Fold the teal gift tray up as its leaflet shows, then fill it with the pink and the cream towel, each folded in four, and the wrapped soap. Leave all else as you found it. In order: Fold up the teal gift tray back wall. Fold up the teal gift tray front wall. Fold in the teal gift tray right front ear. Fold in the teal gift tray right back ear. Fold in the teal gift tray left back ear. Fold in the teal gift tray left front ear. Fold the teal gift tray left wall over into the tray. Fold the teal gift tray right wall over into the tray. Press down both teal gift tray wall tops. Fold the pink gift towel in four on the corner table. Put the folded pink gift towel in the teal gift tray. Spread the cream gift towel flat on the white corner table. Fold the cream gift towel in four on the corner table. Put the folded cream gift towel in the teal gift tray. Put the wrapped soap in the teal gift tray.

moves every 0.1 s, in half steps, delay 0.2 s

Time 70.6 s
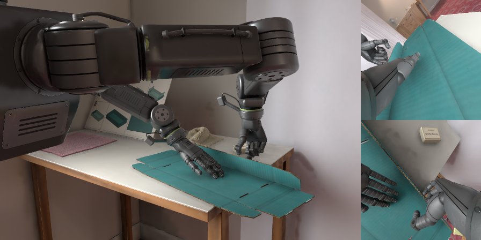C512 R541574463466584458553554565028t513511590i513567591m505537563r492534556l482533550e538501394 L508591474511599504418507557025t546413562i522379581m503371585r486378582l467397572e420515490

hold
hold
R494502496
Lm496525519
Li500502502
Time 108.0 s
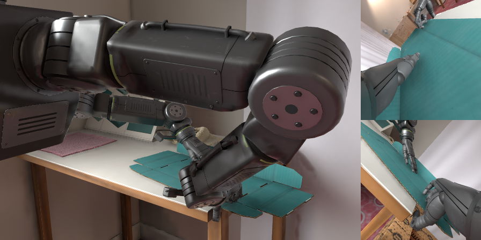C512 R524589424519591538540458581029t513511591i513568591m505537562r492534555l482533550e532510338 L514592480511599502429507571027t546413562i522378579m503368582r485378582l467397572e426533478

R502492505 Li500511511m503517517
R500484500 Li500512512m503518517
R498478501 Li500511511r500503503
R500470500 Li500511511m503520518
R499466503 Li500511511m503520518
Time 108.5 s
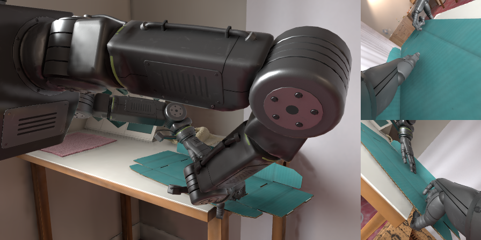C512 R525589426519591538540458581029t513511591i513568591m505537562r492534555l482533550e532510338 L514592480511599502430507571027t546413562i523379580m504369582r485378582l467397572e426533478

R500462509 Li500511512m503521519r501502502
R498462514
R496466521t499503498 Lm502522519r500502501
R494470527
R493474534t501504497 Li501513512m503522519r500501500
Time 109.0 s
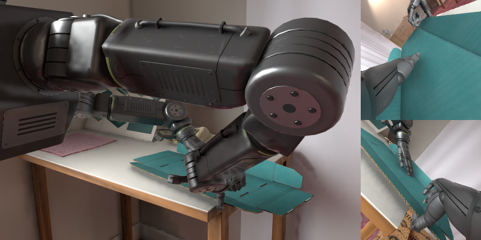C512 R526583426519591538540458581032t513508592i513568591m505537562r492534555l482533550e531508335 L514591480512599501430508571027t546413562i523378580m504369583r486379583l467397572e425533479

R493476538t501505497 Lm503522519
R493480543t502505497 Li502513512m504523519r500498499
R493482544t502506497
R494486546e512512532 Li502514513m504524520
R496486545t501505497e514512531 Li502514513
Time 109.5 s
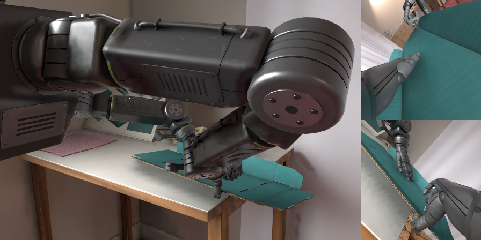C512 R524579430519590538540457581031t512508592i513568591m505537562r492534555l482533550e532509337 L514591480513599500429509570027t546413562i521378579m503369584r485381583l467397572e425533479

R494490542t501505496 Li502514513m504524520
R497490538 Li503515513m505525520
R497492532
R500494524t499504497 Li503514513
Lm505525519
